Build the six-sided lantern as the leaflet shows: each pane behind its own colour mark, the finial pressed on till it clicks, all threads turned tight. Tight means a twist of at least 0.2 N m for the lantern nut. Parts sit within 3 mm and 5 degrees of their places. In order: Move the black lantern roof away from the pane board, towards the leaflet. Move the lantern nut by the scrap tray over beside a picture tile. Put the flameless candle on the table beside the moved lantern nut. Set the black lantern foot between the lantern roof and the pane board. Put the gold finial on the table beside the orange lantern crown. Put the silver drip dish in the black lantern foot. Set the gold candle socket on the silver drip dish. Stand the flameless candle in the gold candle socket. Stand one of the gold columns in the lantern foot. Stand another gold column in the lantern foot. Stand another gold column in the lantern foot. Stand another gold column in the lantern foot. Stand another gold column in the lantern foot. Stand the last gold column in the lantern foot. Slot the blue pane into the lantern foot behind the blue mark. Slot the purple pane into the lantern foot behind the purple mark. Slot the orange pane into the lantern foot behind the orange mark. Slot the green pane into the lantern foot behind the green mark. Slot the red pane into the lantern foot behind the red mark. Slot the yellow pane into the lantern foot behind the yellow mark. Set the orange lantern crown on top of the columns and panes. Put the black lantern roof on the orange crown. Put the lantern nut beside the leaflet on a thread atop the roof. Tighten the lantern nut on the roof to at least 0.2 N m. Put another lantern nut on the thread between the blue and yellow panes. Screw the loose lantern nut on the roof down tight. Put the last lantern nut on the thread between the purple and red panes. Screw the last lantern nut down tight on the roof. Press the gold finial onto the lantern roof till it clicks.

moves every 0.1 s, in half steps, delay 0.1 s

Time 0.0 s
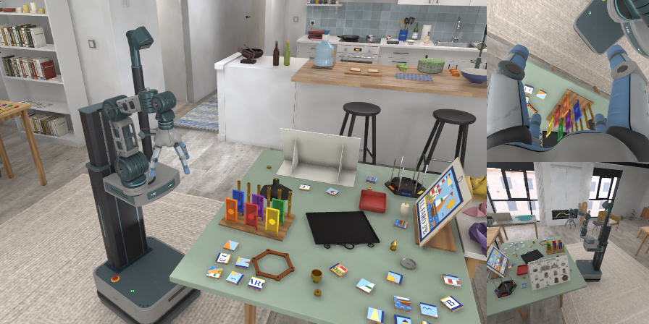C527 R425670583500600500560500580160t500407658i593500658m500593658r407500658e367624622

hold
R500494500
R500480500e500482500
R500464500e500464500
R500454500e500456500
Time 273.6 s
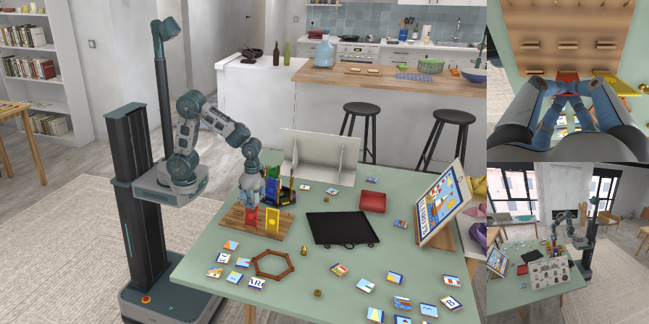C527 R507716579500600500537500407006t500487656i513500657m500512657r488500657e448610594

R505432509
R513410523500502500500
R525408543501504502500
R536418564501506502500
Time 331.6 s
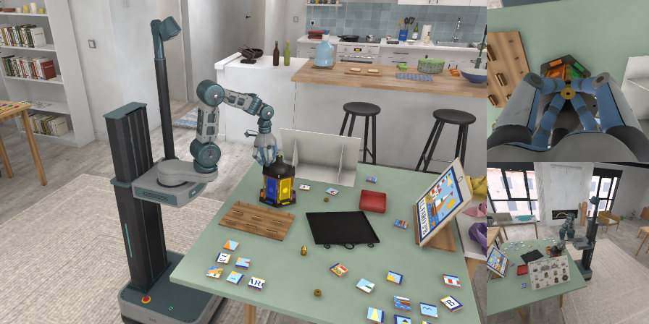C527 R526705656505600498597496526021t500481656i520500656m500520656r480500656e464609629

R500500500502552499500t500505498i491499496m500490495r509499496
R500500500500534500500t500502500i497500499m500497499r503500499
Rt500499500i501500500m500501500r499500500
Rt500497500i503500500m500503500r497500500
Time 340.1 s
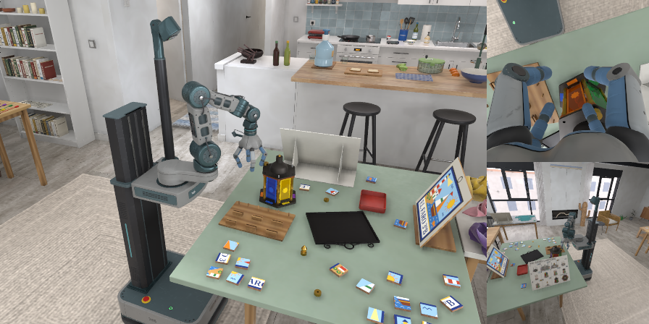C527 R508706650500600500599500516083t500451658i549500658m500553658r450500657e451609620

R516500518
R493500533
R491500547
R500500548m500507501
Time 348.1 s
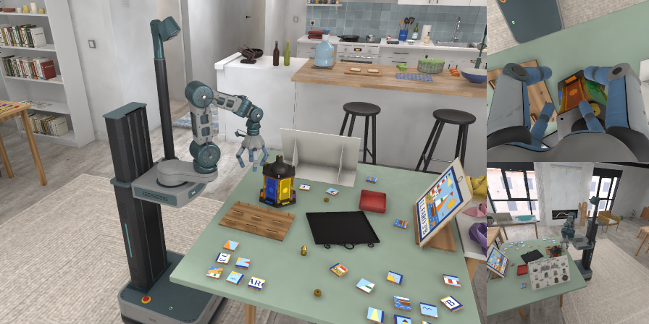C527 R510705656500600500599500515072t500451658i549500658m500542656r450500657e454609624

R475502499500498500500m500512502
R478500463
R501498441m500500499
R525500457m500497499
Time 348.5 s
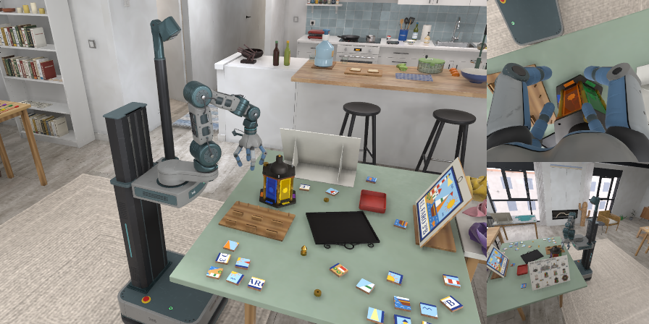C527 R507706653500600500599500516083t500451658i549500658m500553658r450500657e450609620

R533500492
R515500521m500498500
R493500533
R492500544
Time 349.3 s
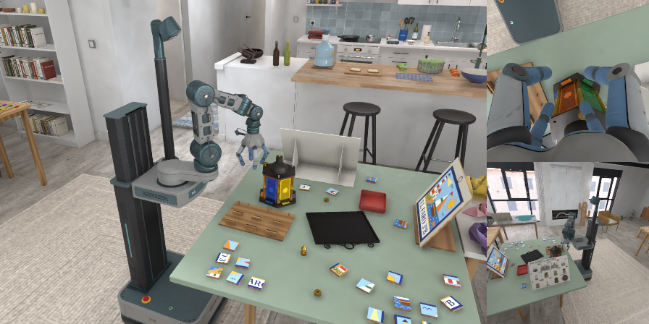C527 R509706658500600500599500516079t500451658i549500658m500549658r450500657e452609623

R501498441m500500499
R525500457
R533500490
R515500521m500499500
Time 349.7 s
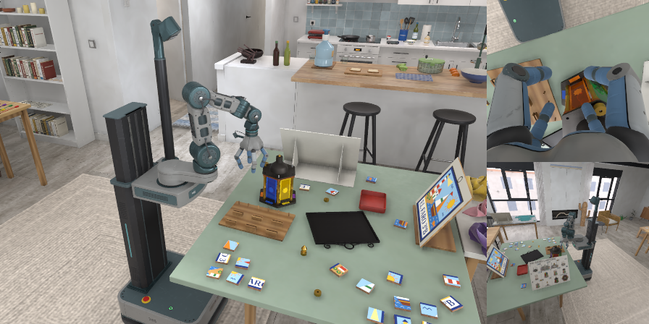C527 R510706649500600500599500516080t500451658i549500658m500550657r450500657e453609621

R493500533
R492500544
R501502546m500506502
R492502528m500509502
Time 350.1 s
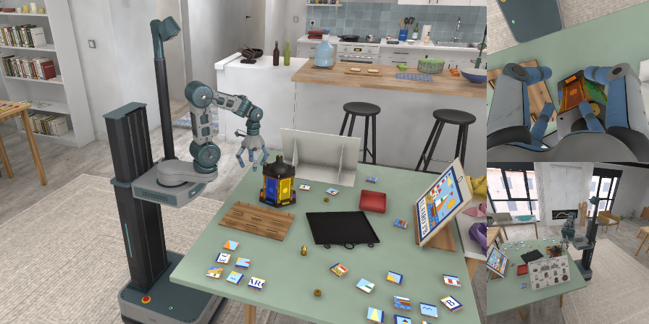C527 R510705655500600500599500516072t500451658i549500658m500542656r450500657e454609624

R475502501m500511502
R479500465m500506501
R501498441m500500499
R525500457m500498499
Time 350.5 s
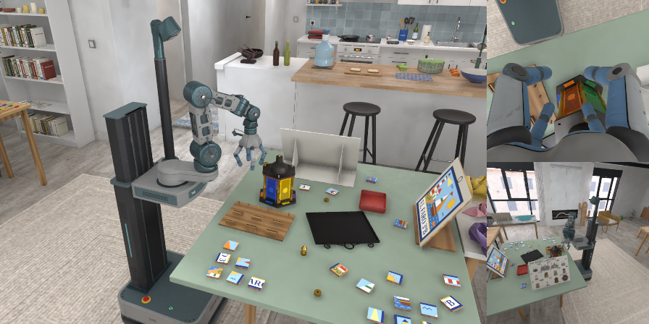C527 R507706653500600500599500516082t500451658i549500658m500552658r450500657e450609620

R533500490
R515500521m500499500
R495500533
R493500546
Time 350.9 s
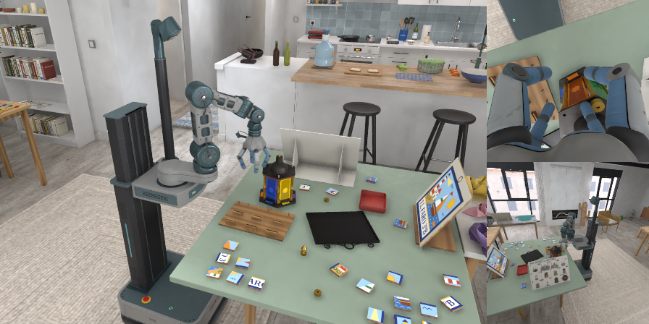C527 R511706651500600500599500515075t500451658i549500658m500545657r450500657e453609622

R500500548m500507501
R490502528m500510502
R475502499m500510502
R479500465m500506501
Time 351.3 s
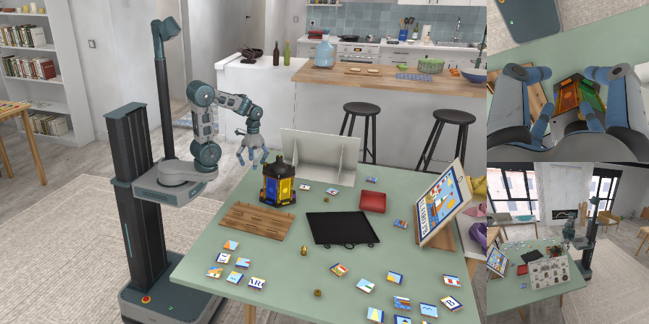C527 R509706657500600500599500516079t500451658i549500658m500549658r450500657e452609623

R502498443m500500499
R525500457m500498499
R533500490
R516500520
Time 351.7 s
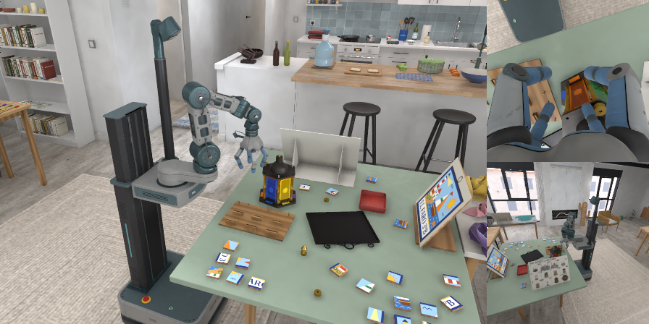C527 R510706649500600500599500516081t500451658i549500658m500551657r450500657e453609621

R495500533m500499500
R491500547
R499500551m500505501
R490502530m500509502
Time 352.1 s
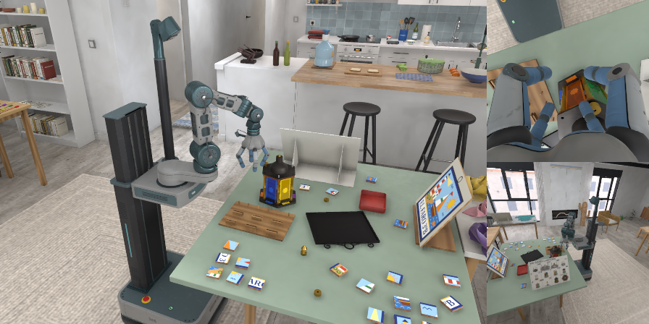C527 R510705655500600500599500515072t500451658i549500658m500542656r450500657e454609624

R474502497m500509502
R478500463m500504501
R497496442t500506500i494500500m500493500r505500501
R510480457t500512500i488500500m500487500r512500501
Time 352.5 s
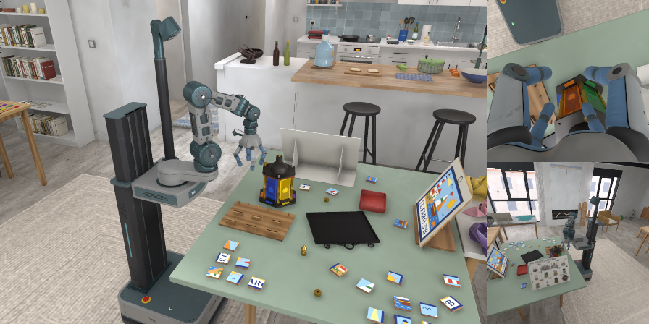C527 R507706653500600500599500516081t500451658i549500658m500551658r450500657e450609620

R513466488500498500500t500513500i488500500m500487499r512500500
R524468510497488497500t500513500i487500500m500486500r513500500
R536480516494478495500t500513500i487500500m500486500r513500500
R543492518493472496500t500506500i489500500m500488500r512500500
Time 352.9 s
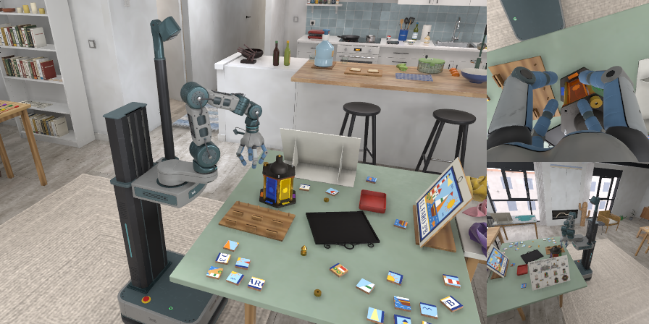C527 R510700650501600500598499520053t500465658i537500658m500537658r463500658e449609620

R546498520494472493500t500505500i494500500m500493500r506500500
R546500520494474493500t500504499i497500499m500496499r503500499
R543502518494476493500t500502500i499500500m500499500r502500500
R538510516494478495500i499500500r501500500
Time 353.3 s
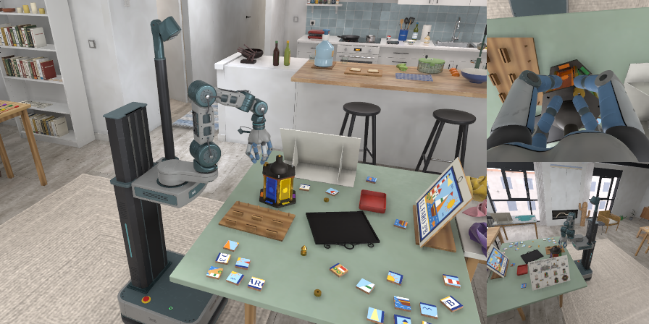C527 R521699654506600495591497541032t500475657i527500657m500526658r473500657e459609626

R529520512496482495500t500499500
R515528508
R505530503
R500520500
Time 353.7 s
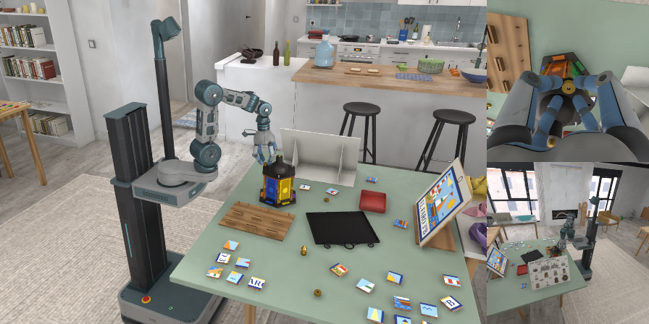C527 R526704656508599494586496550033t500474657i526500658m500526658r474500658e463609629

hold
hold
hold
Rt500510500i489500500m500494499r509500500
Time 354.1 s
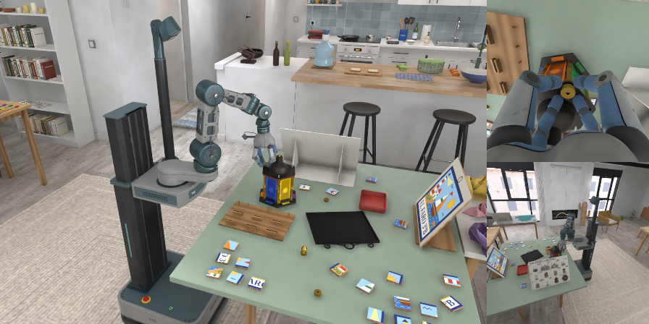C527 R526706656509599494586496550033t500474657i526500658m500526658r475500657e464609629

hold
Rt500505500i494500500m500494500r505500500
Rt500500499i500500499m500498500r500500499
Rt500510495i485500492m500488494r514500493
Rt500518491i473500485m500478487r525500486
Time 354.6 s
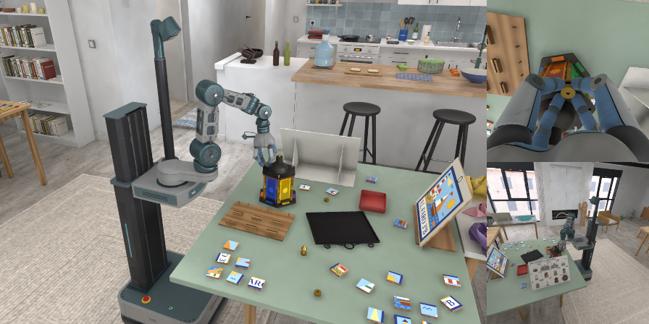C527 R526706656509599494586496550023t500479658i521500659m500521658r479500658e463609629

Rt500523487i466500479m500471481r532500480
Rm500470481r532500480
R502500499502510499500t500521488m500471482
R502498499503532497500
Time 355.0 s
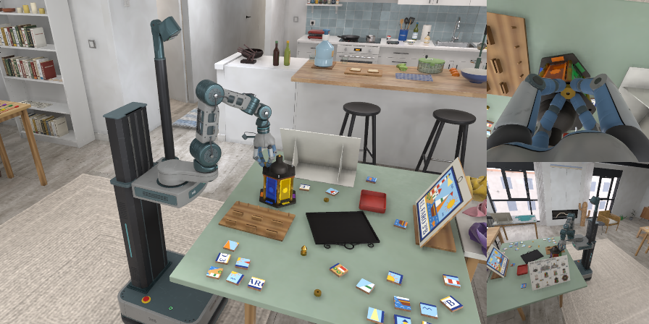C527 R526706656508599494587496549018t500482657i519500658m500520657r481500657e464609629

R502498499503548497500i467500479
R502498499503554497500
R502498499505554494500
R502498499505552494500
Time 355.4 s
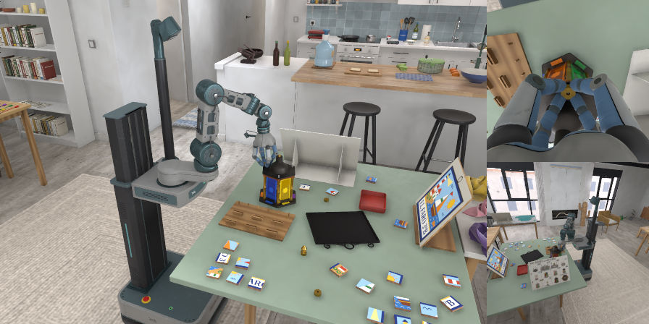C527 R526706656508599494598493518018t500483656i518500657m500519657r482500657e463609630

R502498499505548496500
R502498499503544497500
R502498499503534497500t500510495i483500491m500484492r517500491e501500498
R502498499501518498500t500499500i501500500m500499500r501500500
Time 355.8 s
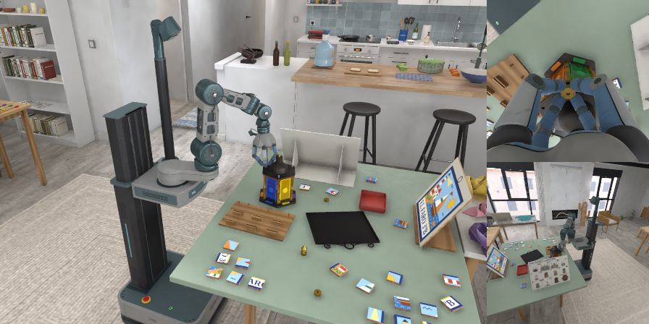C527 R526706656508599494598491485018t500483656i518500657m500520657r481500657e463609631

Rt500497500i502500500m500502500r498500500
Rt500496500i504500500m500504500r496500500
Rt500495500i506500499m500506499r494500499
Rt500494501m500504500
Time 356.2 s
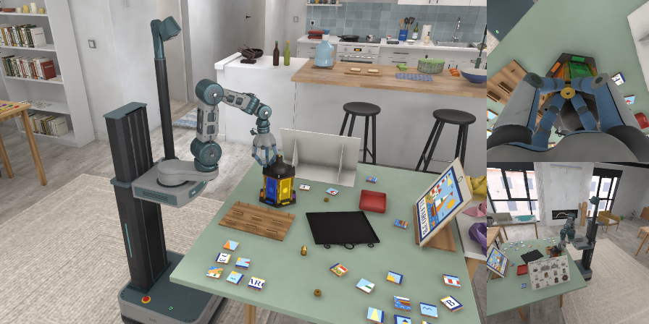C527 R526706656509599494598490480025t500479657i522500658m500523657r478500658e463609631

Rt500496501i503500500r497500500
hold
R499500498499478502500
R499500498495440504500
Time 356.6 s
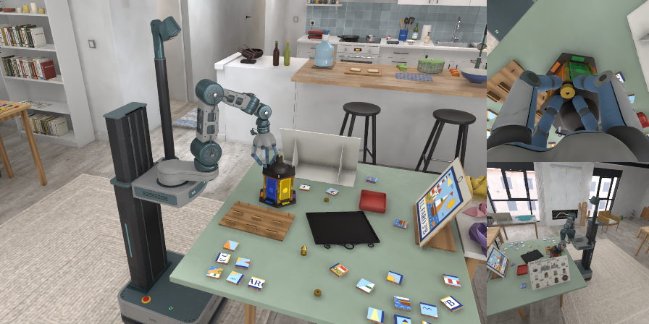C527 R526706656509599494598490482033t500474658i526500658m500526657r474500657e463609630

R500500500491412505500
R500500500492404507500
R500500500493424506500
R500500500497462503500
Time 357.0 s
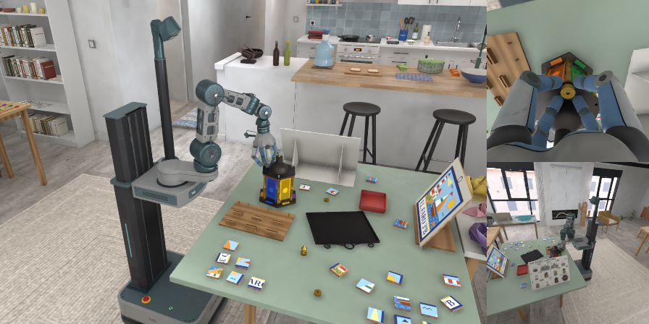C527 R526706656508599494591495542033t500474658i526500658m500526657r474500657e464609629

hold
hold
Rt500510500i489500500m500490500r510500500
Rt500506498i491500497m500492497r508500497
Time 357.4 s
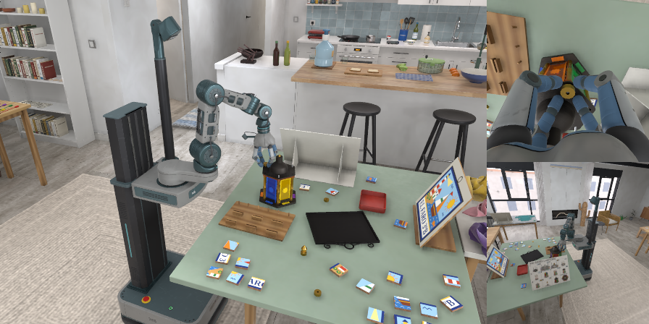C527 R526706656508599494586496551032t500474658i526500658m500526657r475500657e464609629

Rt500514493i478500489m500479490r521500490
Rt500521487i468500479m500469480r531500480
R500498500501512498500t500522487i466500477m500468479r533500478
R500498500503532497500i467500479
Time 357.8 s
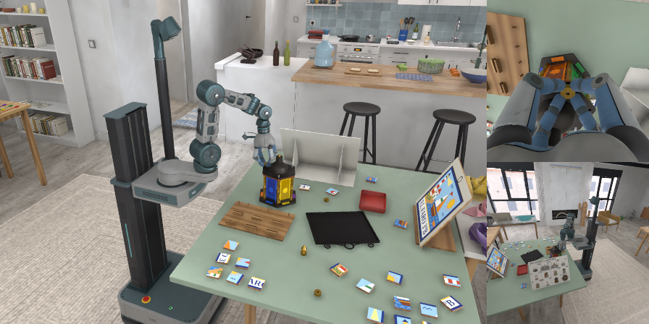C527 R526706656508599494587496550018t500482655i519500656m500518655r482500656e464609629

R500498500505548496500t500521489m500469480
R500498500505554496500
R500498500503554497500i467500478
R500498500503552497500
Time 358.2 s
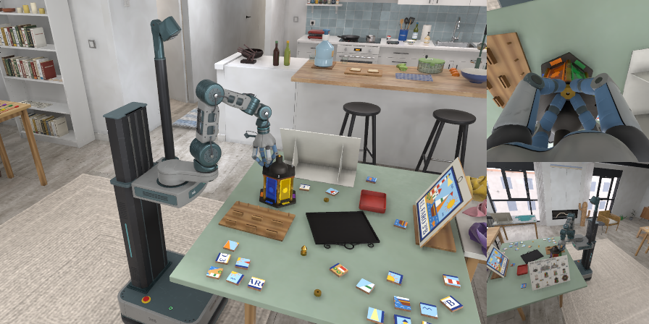C527 R526706656509599494598493518018t500482656i518500656m500519656r482500656e464609630

R500498500505548496500
R500498500505544496500
R500498500503534497500t500511495i482500491m500483491r518500491
Rt500500499i499500500m500500499r499500500
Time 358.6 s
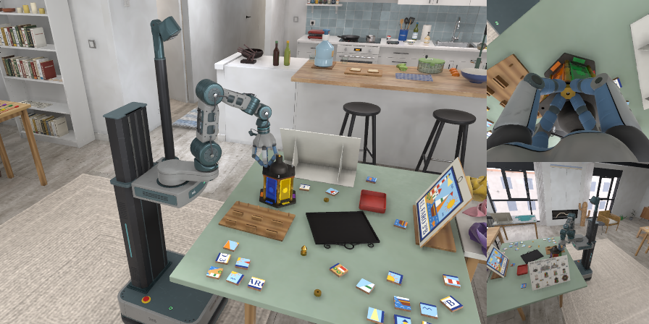C527 R526706656508599494598491484018t500482656i519500656m500519656r482500656e463609631

Rt500498500i502500500m500502500r498500500
Rt500497500i503500500m500503500r497500500
Ri502500499
hold
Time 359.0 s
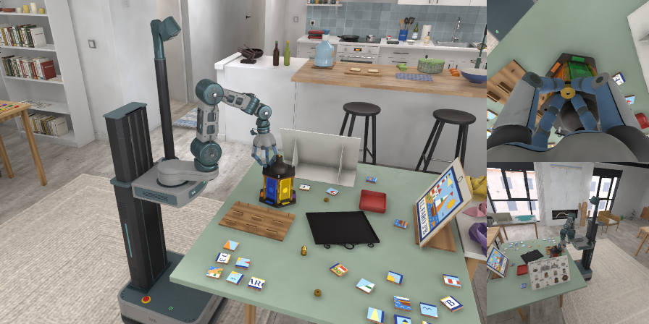C527 R526706656509599494598490480025t500478656i522500657m500522656r478500656e463609631

hold
hold
R500500500498480501500
R500500500495440504500
R499500498492412507500t500498500i502500500m500501500r498500500
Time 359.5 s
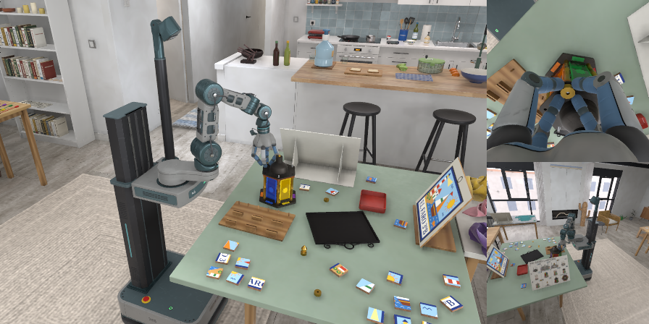C527 R526706656509599494599491492025t500478656i522500656m500523656r478500656e463609630

R499500498492402507500t500497501i503500501m500502501r497500501
R500498500493424504500m500502501
R500498500496462501500t500498501i502500501m500502501r498500501
hold
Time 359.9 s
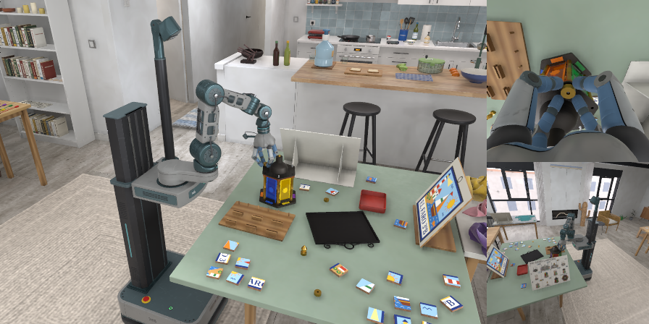C527 R526706656509599494587495550030t500475657i525500657m500524657r475500657e464609629

hold
Rt500510500i490500500m500495500r505500500
Ri495500500
Rt500505500i495500500m500495500r505500500
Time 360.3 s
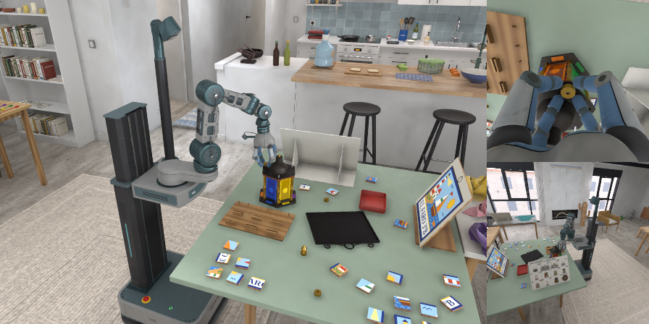C527 R526706656509599494586496551024t500479658i522500658m500523657r477500657e464609629

Rt500498500i500500499m500499500r505500500
Rt500506497i491500496m500492496r507500497
Rt500516492i478500488m500480489r519500489
Rt500523487i468500480m500469481r529500481
Rt500523487i467500479m500468480r531500480
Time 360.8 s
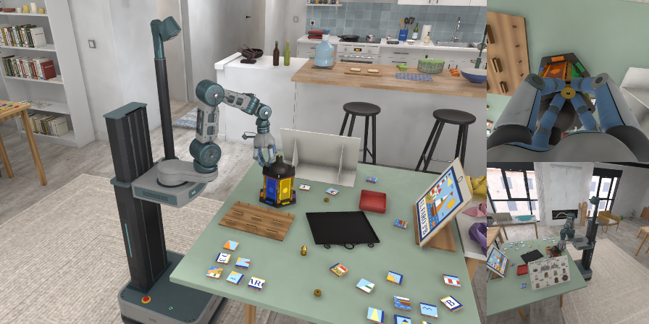C527 R526706656509599494586496551019t500482657i519500657m500520657r481500657e464609629

R502500499502512499500m500468480r531500480
R502498499503534497500t500523487i467500479m500468479r532500479
R501498502503542497500
R502498501501534498500
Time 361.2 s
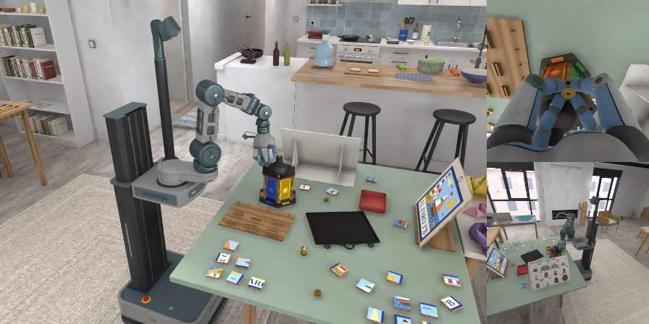C527 R526706656509599494592494538018t500482657i519500657m500520657r481500657e463609629

R502498499501524498500
R502498499503522497500
R502498499503520497500
R502498499502520499500
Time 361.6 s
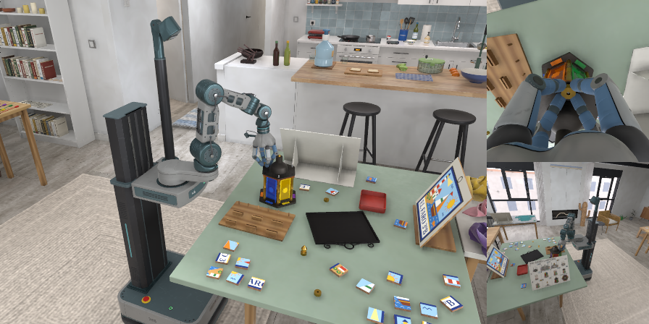C527 R526706656509599494597493522018t500482657i519500657m500520657r481500657e463609630

R502498501502520499500
R502498501501520498500
R502498499501520498500
R502498499501518498500
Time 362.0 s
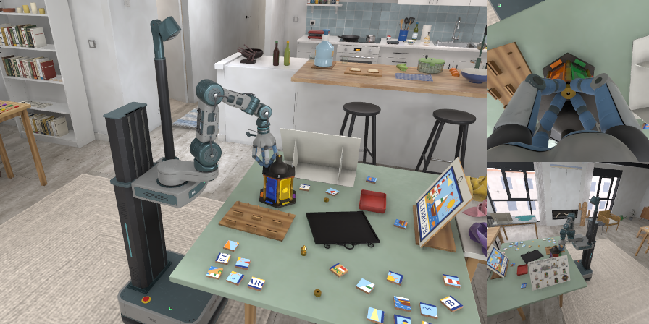C527 R526706656508599494599492509018t500482657i519500657m500520657r481500657e463609630

R502498499501518498500
R502498499501520498500
R502498499501520498500
R502498499501518498500
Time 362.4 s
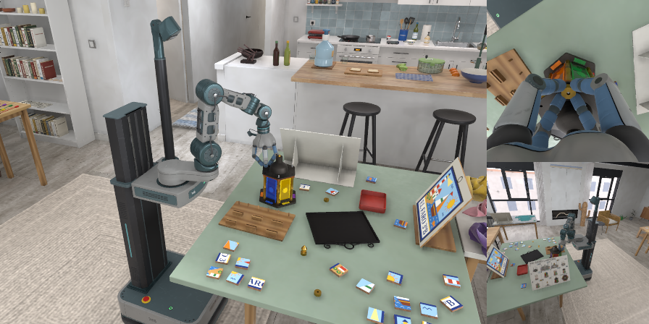C527 R526706656508599494600492497018t500482657i519500657m500520657r481500657e463609631

R502498499501516498500
R502498499501516498500
R502498499501516498500
R502498499501516498500t500522488m501467479r531499480
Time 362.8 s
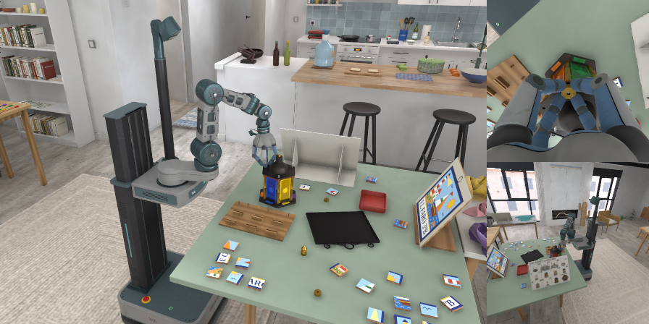C527 R526706656508599494599491487019t500482657i519500657m500520657r481500657e463609631

R502500499501514498500t500511494i482500491m500482491r517500491
R500500500500500500500t500499500i499500500m500499500r501500500
Rt500498500i502500500m500502500r498500500
Rt500496500i504500499m500504499r496500500
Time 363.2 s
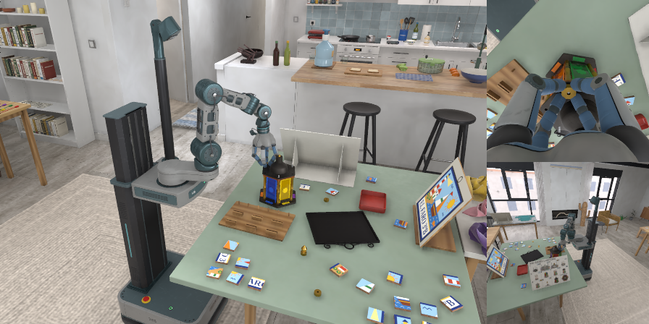C527 R526706656508599494598491484022t500481657i521500658m500522658r480500657e463609631

Rt500494500i505500499m500505499r495500500
Rt500494500r495500500
R500500500500500500500t500496500m500501500r497500500
R500500500498480501500t500499500
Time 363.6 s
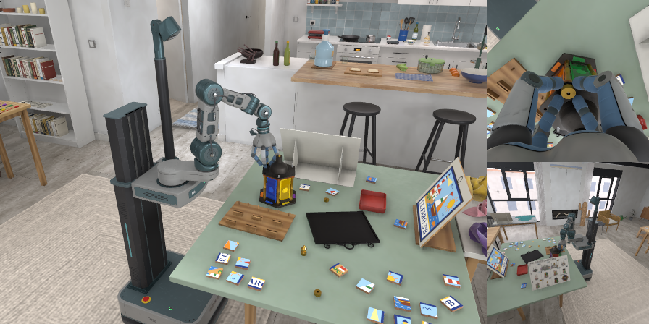C527 R526706656508599494598491484033t500474657i525500657m500527657r475500657e463609631

R500500500497456503500
R500500500495442504500
R502500499495440504500
R502500499497456503500
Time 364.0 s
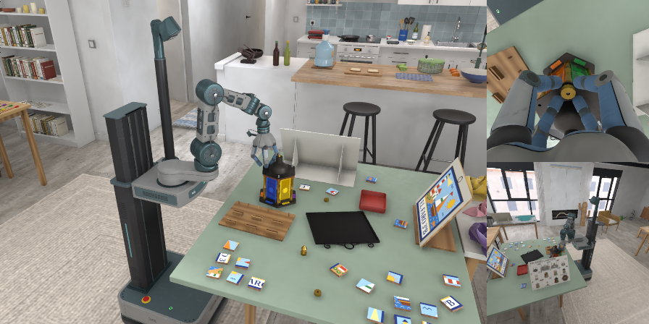C527 R526706656508599494598493516033t500474657i526500657m500526657r474500657e464609630

hold
R500498500500496500500
Rt500501500i499500500m500499500r502500500
Rt500509500i491500500m500492500r508500500
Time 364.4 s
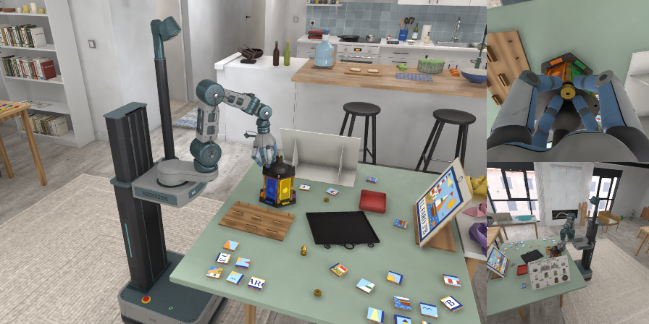C527 R526706656508599494595494530033t500474657i526500657m500526657r474500657e464609630

Rt500506498i490500496m500490496r510500496
Rt500504500i496500500m500496500r505500500
Rt500502499i497500499m500498499r503500499
Rt500511495i484500492m500485493r516500492
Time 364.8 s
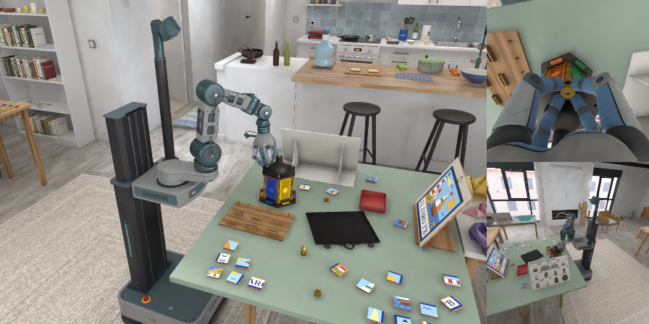C527 R526706656508599494595494530022t500480657i521500657m500521657r480500657e464609630

Rt500520489i471500482m500471483r529500482
R500500500t500522487i467500478m500467479r533500478
Rm500468479
R500498500500508500500
R500498500501520498500
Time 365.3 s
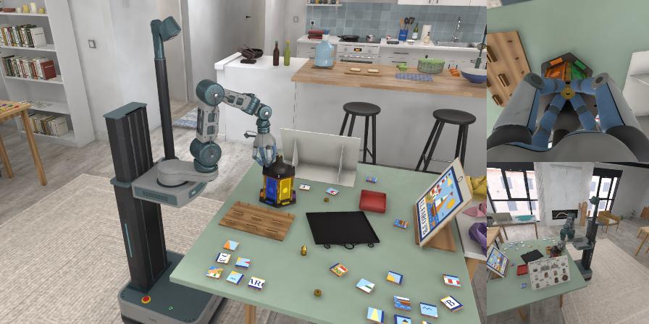C527 R526706656508599494596494528018t500482656i519500656m500518656r482500656e464609630

R500498500501520498500
R500498500502514499500
R500498500500510500500
R500498500500510500500
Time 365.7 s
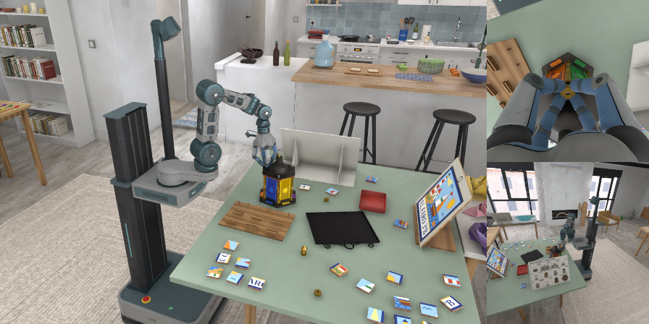C527 R526706656508599494598493517017t500482655i518500656m500518656r482500656e464609630

R500498500501512498500
R500498500501512498500
R500498500502516499500
R500498500502524499500
